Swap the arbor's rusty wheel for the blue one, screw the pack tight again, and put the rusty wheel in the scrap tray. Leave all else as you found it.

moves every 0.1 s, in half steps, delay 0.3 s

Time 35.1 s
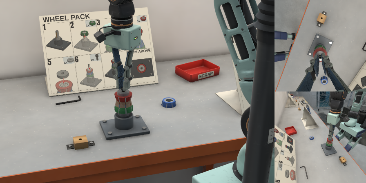C525 R488642568500600500412500548011e546546507

R500500500500454500500e500500498
hold
hold
hold
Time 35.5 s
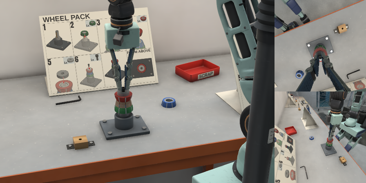C525 R488642568500600500403500477011e548546509

R500500500500500500514
R500500500500500500512
hold
hold
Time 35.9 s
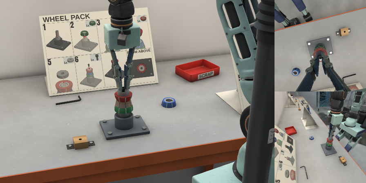C525 R488642568500600500404500471011e547546509

R500500500500518500500
R500500500500550500500
R500500500500578500500
R500500500500598502500
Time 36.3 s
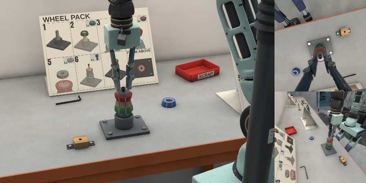C525 R488642568500600500404500472023e547546509

R500500500500608502500
R500500500500610500500
R500500500500610500500
R500500500500612500500
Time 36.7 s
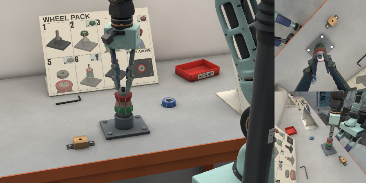C525 R488642568500600500406500534023e546546507

R500500500500612502500e484502487
R498500500500614502500
R498500500500612500500
R502500500498612500500
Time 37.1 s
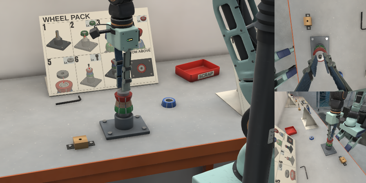C525 R488642568500600500462500593023e544546506

R500500500500612502500
R500500500500612500500
R500500500500612500500
R500500502500610500500e482504485
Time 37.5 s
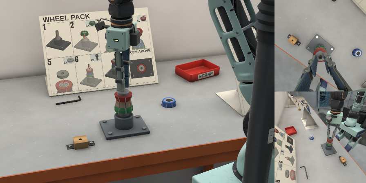C525 R488642568500600500544500590023e541546503

R500500500500610502500
R500500498500612502500
R502500500500610500500
R500500500500612500500
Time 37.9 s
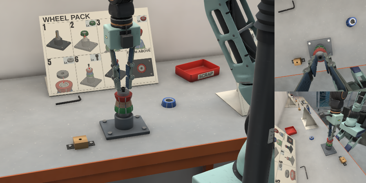C525 R488642568500600500597500526023e539547501

R498502500500612500500e479508482
R500500500500612502500
R500500500500610500500
R502500500500612500500
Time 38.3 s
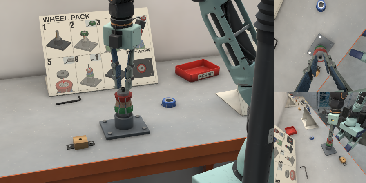C525 R488642568500600500584500445023e535548498

R500502500500602500500e475512481
R500500500500590500500
R500500500500564500477
R500500500500530500500
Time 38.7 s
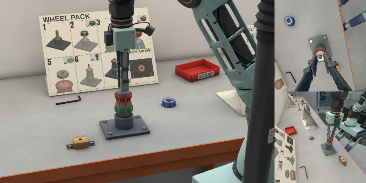C525 R488642568500600500515500401023e531550494

hold
hold
hold
hold
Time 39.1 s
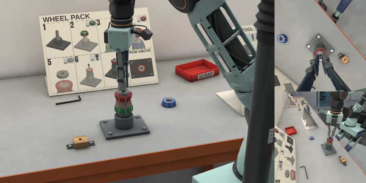C525 R488642568500600500477500403011e527552492

R500500500500482500500
R500500500500450500500
R500500500500422500500
R500500500500404500500
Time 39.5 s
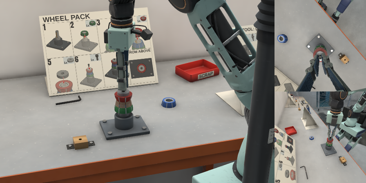C525 R488642568500600500479500402011e527552492

R500500500500392500500
R500500500500390500500
R500500500500390500500e516494513
R500500500500388500500
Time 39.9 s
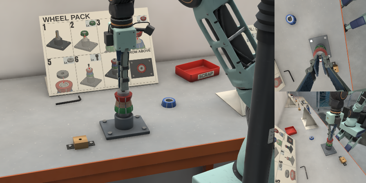C525 R488642568500600500540500408011e531550494

R500500500500390498500
R500498500500390498500
R500498500500388500500
R500498500498388500500
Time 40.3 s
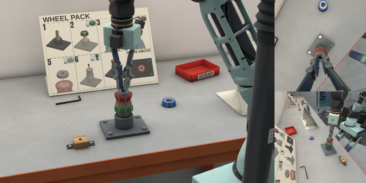C525 R488642568500600500595500468011e535548498

R500498500500392498500
R500498500500392498500
R500498500500388500500
R500498500500390500500e507498507
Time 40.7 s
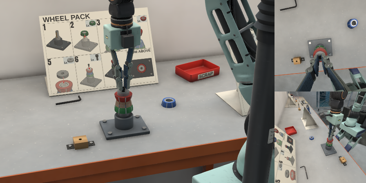C525 R488642568500600500587500549011e539547501

R500498500500390500500
R500498500500390498500
R500498500500388498500
R500498500500388500500
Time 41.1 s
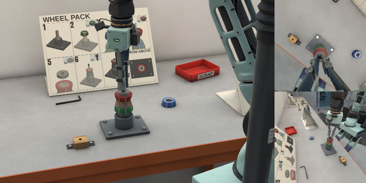C525 R488642568500600500522500598011e542546503

R500498500500388500500
R500498502500388500500
R500498502500390500500
R500498502502388500500
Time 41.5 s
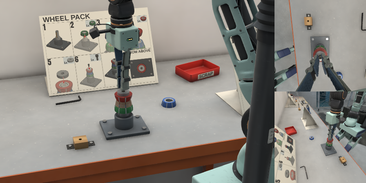C525 R488642567500600500441500581011e544546506

R500498502502390500500e508498503
R500498502502388500500
R500498502500398500500
R500498502500410500500
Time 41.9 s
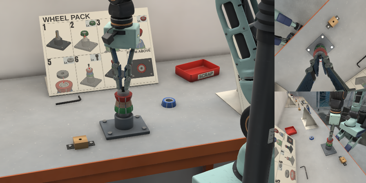C525 R488642567500600500401500511011e547546508

R498496502502436500500
R500494500502472500500
R500494502
R500498500
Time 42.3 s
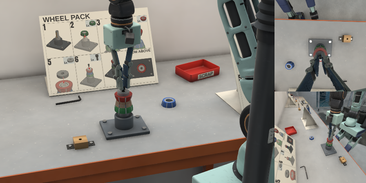C525 R488641568500600499418500442011e548545510

hold
hold
R500490500
R500480500
R500474500
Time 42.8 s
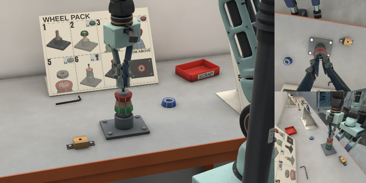C525 R488641568500600500422500437011e549545510

R498472498500502500500
R488470490500518500500
R472472477498538500500
R443494457498558500500
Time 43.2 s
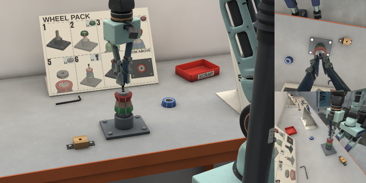C525 R488637568500600500422500437011e550545509

R419518441500570500500
R409532431500576500500
R409538429500580502500
R418556436500582502500
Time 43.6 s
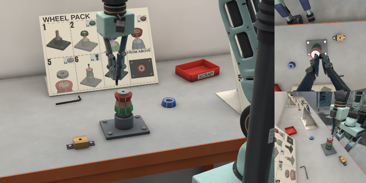C525 R481632562500600499408500460011e547545507

R432574449500578502500
R453588465500574502500
R477588482500566502500e459522491
R493570495500548502500e473516491
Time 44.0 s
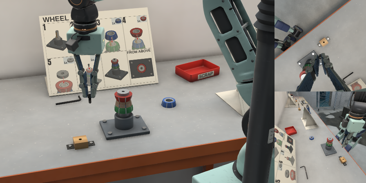C525 R462641548501600500402501518011e535550505

R498544500500530502500
R502520500500516502500
hold
R500500500
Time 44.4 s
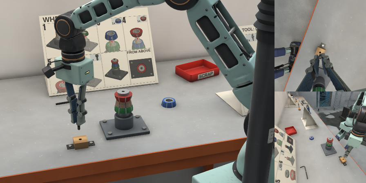C525 R455659543501600500421501561011e526555504

hold
hold
R502504500
R502508500
R502510500
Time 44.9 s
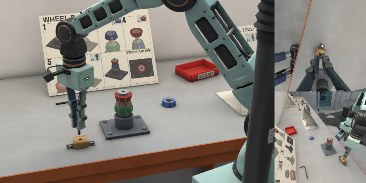C525 R455662543500600500425500567011e525555504

R502510500
R502510500
R500510500
R500510500
